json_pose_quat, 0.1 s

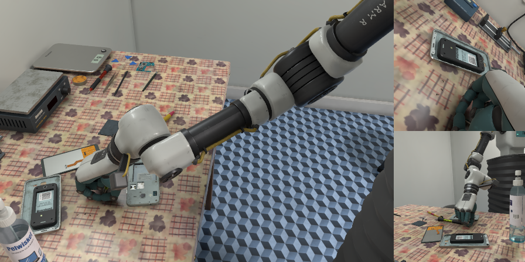R 401 -519 -2, 0 0 -100, 74 -67 0, 0, tips 18 39 106, 19 51 108, 6 44 69, -10 40 61, -21 40 55. Camera 508 -36 577, -45 -62 -65, -82 58 1
{"arm": {"position": [0.401, -0.519, -0.002], "rotation": [0.001, -0.915, -0.403, 0.001], "gripper": 0.000, "thumb": [0.018, 0.039, 0.106], "index": [0.019, 0.051, 0.108], "middle": [0.006, 0.044, 0.069], "ring": [-0.010, 0.040, 0.061], "little": [-0.021, 0.040, 0.055]}}

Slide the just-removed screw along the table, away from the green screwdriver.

{"arm": {"position": [0.403, -0.516, -0.002], "thumb": [0.018, 0.043, 0.104], "index": [0.020, 0.047, 0.105], "middle": [0.006, 0.044, 0.067], "ring": [-0.010, 0.040, 0.059], "little": [-0.021, 0.040, 0.054]}}
